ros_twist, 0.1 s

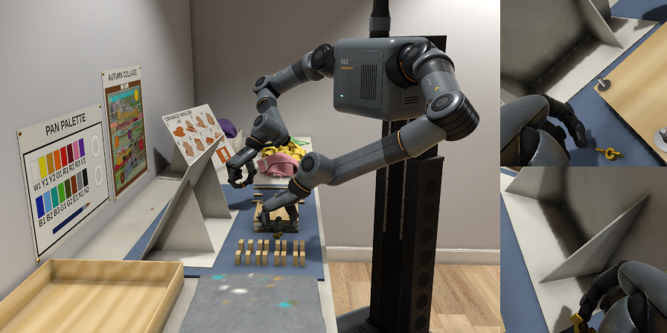R 469 -171 86, 1 -2 -100, 100 -2 1, 1, tips 17 33 107, 25 56 109, 6 45 66, -13 41 58. L 504 119 38, 0 1 -100, -77 64 0, 12, tips 17 -27 108, 26 -66 109, 6 -44 75, -13 -40 67. Base. Camera 1155 1179 557, -46 -85 -26, -88 48 -2

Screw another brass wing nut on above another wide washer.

right_twist: {linear: {x: -0.027, y: 0.092, z: 0.015}, angular: {x: -0.05, y: 0.07, z: 0.71}}
right_gripper: {position: 0.000}
right_thumb: {thumb_x: 0.000, thumb_y: 0.000, thumb_z: 0.000}
right_index: {index_x: 0.000, index_y: 0.000, index_z: 0.000}
right_middle: {middle_x: 0.000, middle_y: 0.000, middle_z: 0.000}
right_ring: {ring_x: 0.000, ring_y: 0.000, ring_z: 0.000}
left_twist: {linear: {x: 0.000, y: 0.000, z: 0.000}, angular: {x: 0.00, y: 0.00, z: 0.00}}
left_gripper: {position: 0.012}
left_thumb: {thumb_x: 0.000, thumb_y: 0.000, thumb_z: 0.000}
left_index: {index_x: 0.000, index_y: 0.000, index_z: 0.000}
left_middle: {middle_x: 0.000, middle_y: 0.000, middle_z: 0.000}
left_ring: {ring_x: 0.000, ring_y: 0.000, ring_z: 0.000}
cmd_vel: {linear: {x: 0.000, y: 0.000}, angular: {z: 0.00}}
